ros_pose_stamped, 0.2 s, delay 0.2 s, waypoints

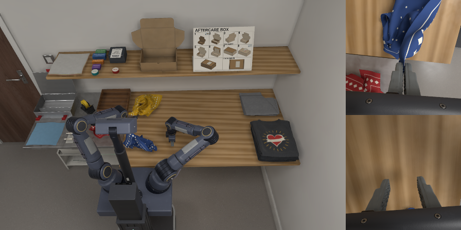R 394 -234 889, 0 0 -100, -100 1 0, 44. L 408 90 1024, 10 0 -99, -99 1 -10, 2. Base. Camera -703 -291 2449, 66 3 -75, 1 -100 -3
right_pose: {position: {x: 0.3937, y: -0.2337, z: 0.8890}, orientation: {x: -0.704, y: 0.710, z: 0.000, w: 0.000}}
right_gripper: {position: 0.0441}
left_pose: {position: {x: 0.4077, y: 0.0904, z: 1.0236}, orientation: {x: -0.701, y: 0.711, z: -0.037, w: 0.036}}
left_gripper: {position: 0.0024}
base: {forward: 0.0000, left: 0.0000, turn_left: 0.000}

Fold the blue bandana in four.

right_pose: {position: {x: 0.3936, y: -0.2338, z: 0.8889}, orientation: {x: -0.707, y: 0.707, z: -0.001, w: -0.001}}
right_gripper: {position: 0.0439}
left_pose: {position: {x: 0.4184, y: 0.0872, z: 1.0817}, orientation: {x: -0.698, y: 0.709, z: -0.072, w: 0.070}}
left_gripper: {position: 0.0014}
base: {forward: -0.0001, left: 0.0005, turn_left: 0.000}
